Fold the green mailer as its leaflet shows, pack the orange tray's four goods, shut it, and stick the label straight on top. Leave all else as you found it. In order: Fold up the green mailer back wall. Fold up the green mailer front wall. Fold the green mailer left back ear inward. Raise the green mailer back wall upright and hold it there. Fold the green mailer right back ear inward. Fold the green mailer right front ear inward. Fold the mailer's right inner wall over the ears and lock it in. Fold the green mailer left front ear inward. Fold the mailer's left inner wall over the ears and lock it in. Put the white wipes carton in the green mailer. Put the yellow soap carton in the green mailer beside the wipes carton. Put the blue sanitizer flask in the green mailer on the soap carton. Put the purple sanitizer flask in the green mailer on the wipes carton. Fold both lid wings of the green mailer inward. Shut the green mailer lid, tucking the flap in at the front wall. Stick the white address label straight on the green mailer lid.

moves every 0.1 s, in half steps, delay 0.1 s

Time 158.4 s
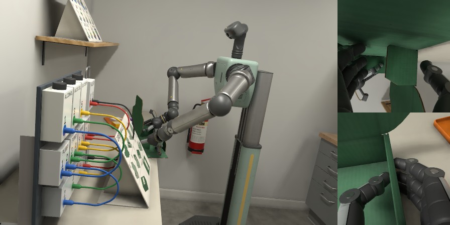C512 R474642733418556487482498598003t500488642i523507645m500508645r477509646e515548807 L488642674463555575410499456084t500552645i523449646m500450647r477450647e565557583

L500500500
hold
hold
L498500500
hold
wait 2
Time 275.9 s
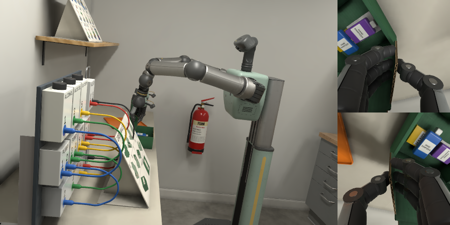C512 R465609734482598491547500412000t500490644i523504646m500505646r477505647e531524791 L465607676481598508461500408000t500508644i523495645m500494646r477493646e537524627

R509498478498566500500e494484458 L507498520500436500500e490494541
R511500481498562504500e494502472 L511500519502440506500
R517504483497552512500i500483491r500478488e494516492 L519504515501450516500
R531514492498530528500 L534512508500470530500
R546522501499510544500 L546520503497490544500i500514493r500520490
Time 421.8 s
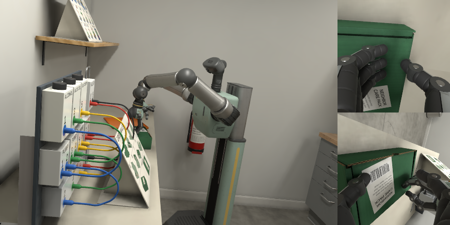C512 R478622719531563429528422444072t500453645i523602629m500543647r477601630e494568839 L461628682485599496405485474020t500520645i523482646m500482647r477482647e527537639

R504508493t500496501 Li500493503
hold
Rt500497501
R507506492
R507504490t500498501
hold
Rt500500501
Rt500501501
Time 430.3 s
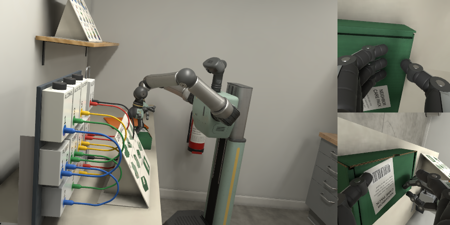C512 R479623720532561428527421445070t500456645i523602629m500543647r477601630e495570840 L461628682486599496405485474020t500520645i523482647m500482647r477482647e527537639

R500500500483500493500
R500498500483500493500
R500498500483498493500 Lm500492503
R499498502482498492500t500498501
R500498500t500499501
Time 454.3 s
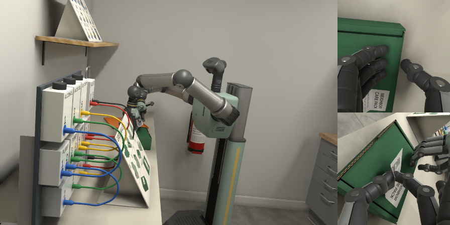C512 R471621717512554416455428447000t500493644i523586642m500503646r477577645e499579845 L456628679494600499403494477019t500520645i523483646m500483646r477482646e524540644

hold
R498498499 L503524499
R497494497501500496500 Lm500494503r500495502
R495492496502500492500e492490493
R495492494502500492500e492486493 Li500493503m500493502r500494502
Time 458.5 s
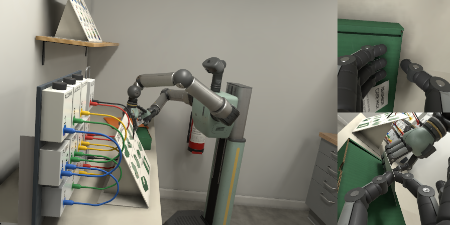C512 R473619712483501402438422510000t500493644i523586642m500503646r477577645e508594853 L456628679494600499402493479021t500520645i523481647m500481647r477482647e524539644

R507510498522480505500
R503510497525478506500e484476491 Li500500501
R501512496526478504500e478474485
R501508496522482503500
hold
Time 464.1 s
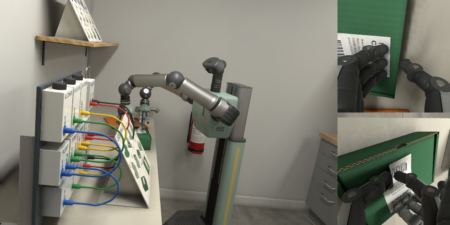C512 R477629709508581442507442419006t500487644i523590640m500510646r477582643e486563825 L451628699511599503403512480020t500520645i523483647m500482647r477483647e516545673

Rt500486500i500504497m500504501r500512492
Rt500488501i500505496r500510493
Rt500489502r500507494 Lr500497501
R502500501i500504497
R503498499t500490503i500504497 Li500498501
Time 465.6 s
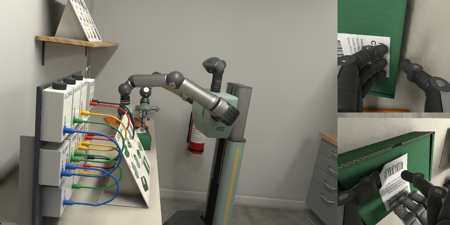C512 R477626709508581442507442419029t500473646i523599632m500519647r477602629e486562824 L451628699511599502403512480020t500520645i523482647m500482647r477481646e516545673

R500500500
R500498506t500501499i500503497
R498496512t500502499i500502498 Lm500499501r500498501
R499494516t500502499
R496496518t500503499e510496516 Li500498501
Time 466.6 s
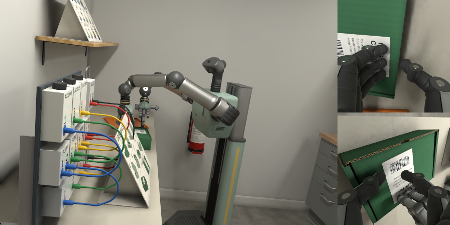C512 R476626714508581442507442419023t500479645i523603629m500519647r477602629e489562829 L451628699511599502403512480020t500520645i523482646m500482646r477481646e516545673

R501498504500474515500
R500496513497448529500 Lr500499501
R500496515498438533500
R500496513498438533500e502484494
R501496511496438532500e502480492
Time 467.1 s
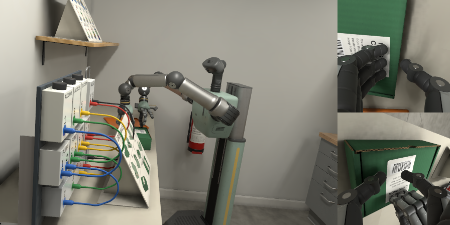C512 R476625717513583445547446430022t500479645i523603629m500519647r477602629e489560829 L451628699511599502403512480020t500520645i523482646m500482646r477482646e516545673

R502498513498438533500 L504514499499500502500
R502502513498438533500 L504514499498500508500m500500501
R504504514498436533500 L506512500496500513500r500499502
R504508514498438533500 L506512500496500520500
R503510509497442530500 L506510500495502523500m500499501
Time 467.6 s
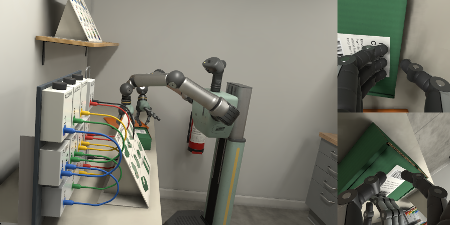C512 R476626721518586452591467475022t500479645i523603629m500519647r477602629e490556827 L451628699505600501402505479020t500520645i523482646m500482646r477482646e517542666

R501512504498460520500e499488489 L506510500494502525500
R499514502501480511500 L506510500495500523500
R500516500 L506510500495500522500
R501518498 L504512499496500518500
R503514499 L503512499m500498501
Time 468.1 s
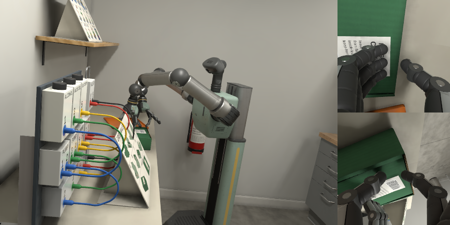C512 R476629723518588456598479499022t500480645i523603629m500519647r477602629e489555826 L452627699486599497403486480019t500520645i523482647m500483647r477483647e521539657

hold
Rt500498501 Lr500497501
Rt500497501
L503512499m500497501
Rt500496502 L508512501i500497502r500497501
L516512503r500496501
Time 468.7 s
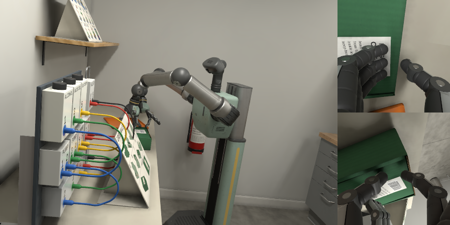C512 R476630722517588455598480499020t500482644i523603629m500519647r477602629e489555826 L453627699482598497404482480018t500520645i523483646m500484646r477484646e521538655

Rt500495502 L528512505
Rt500494503 L537512508m500494502r500494502
Rt500493503 L542514507i500492502r500493502
L544516506i500491503m500493502
Rt500492503 L544516506i500490503m500492502r500492503
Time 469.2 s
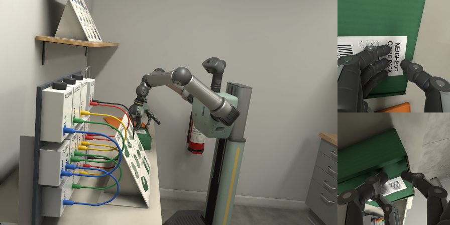C512 R476630723517588455598480499020t500482644i523603629m500519647r477602629e489555826 L461628701481598497404481480017t500520645i523486646m500485645r477485645e523537651

L544518506498500499500m500491503r500491503
Rt500492503 L546518508i500488503m500490503
Rt500491503 L546518508r500489503
L542520505i500487503m500489503
Rt500491503 L542520505i500487504r500488504
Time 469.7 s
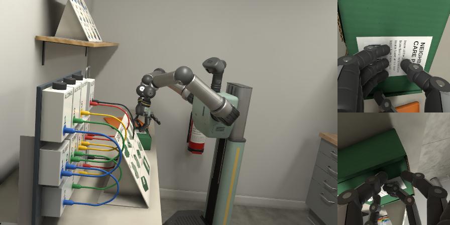C512 R476629723517588455598480499020t500481644i523603629m500519647r477602629e489555826 L470628703480598496404480480017t500520645i523485645m500485645r477485645e525536649

Rt500490503 L539520504i500486504m500487504r500487504
L530518503i500485504r500486504
L521518500i500484504m500486504
Rt500489503 Lm500486504r500485504
Li500485504m500486504
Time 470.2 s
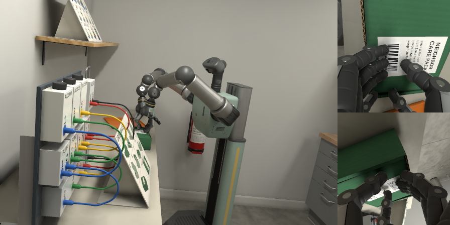C512 R476629723517588455598480499021t500481644i523603629m500519647r477602629e489555826 L476628705481598496404480480018t500520645i523483646m500484646r477484646e526535647

Lm500486504r500485504
Rt500487503m500501500 L507516498t500502500i500482504m500483504r500483504
R503510499t500483503m500505500 L507494498t500505500i500478504m500478504r500479504
R503506499t500478502m500508500 L506470494t500509500i500474502m500474502r500475502
R502490501t500473501m500510500 L503444476t500511500m500482499r500482499
R501474504t500469500m500511500 L506424456t500512500i500498498m500497498r500497498
R500454513t500472498m500512500 L514426437t500512500i500502498m500501498r500501498e556454461
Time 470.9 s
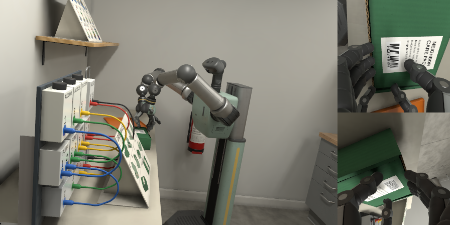C512 R476628723518588456598479499047t500463646i523603629m500528647r477602629e490554826 L476620701482598496404481480052t500529645i523458648m500459648r477459648e531530643

R498442525t500496499 L517434426t500509500i500503499m500503499e567450460
R494440540t500508500 L519446420r500501499e561468454
R484444556t500512500 L517456413e553484445
R483452562 L517468405e550496442
R485460562 L516476409e548502446
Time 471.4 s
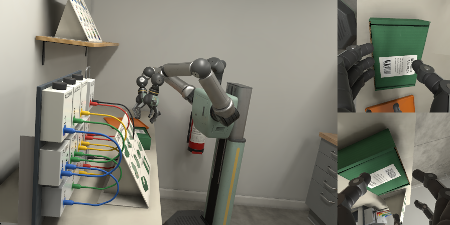C512 R473613734518588456598479499063t500457645i523603629m500538647r477602629e497550835 L480604680481598496404481480059t500539645i523461647m500462647r477462646e548522629

R486466565500498500500 L512488443e527502469
R486472565 L507494479
R491484543500500500500
R497496516
hold
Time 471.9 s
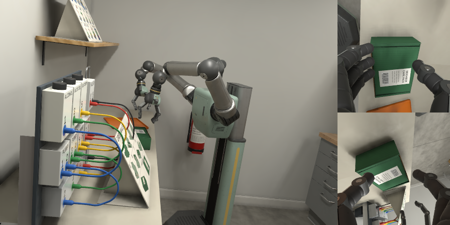C512 R469606748519587455598479499061t500460645i523603629m500538647r477602629e503551841 L482602670482598496404481480060t500539645i523461647m500462647r477462646e552522625

hold
hold
hold
R504498499
R504498499 L502500501
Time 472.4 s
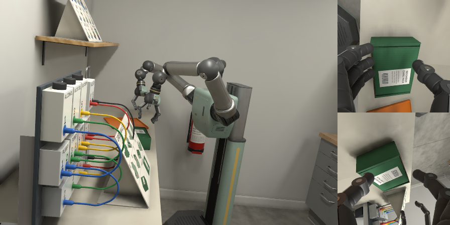C512 R469606748519588456598479499061t500460645i523603629m500538647r477602629e503551841 L482602670482598496404481480060t500539645i523461647m500462647r477462646e552522625

L502500501
hold
hold
hold
hold
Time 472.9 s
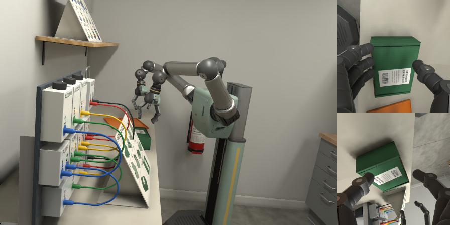C512 R469606748519588456598479499061t500460645i523603629m500538647r477602629e503551841 L482602670482598496404481480060t500539645i523461647m500462647r477462646e552522625

hold
hold
hold
hold
hold
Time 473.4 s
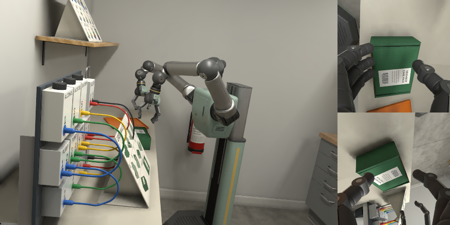C512 R469606748519588456598479499061t500460645i523603629m500538647r477602629e503551841 L482602670482598496404481480060t500539645i523461647m500462647r477462646e552522625

done
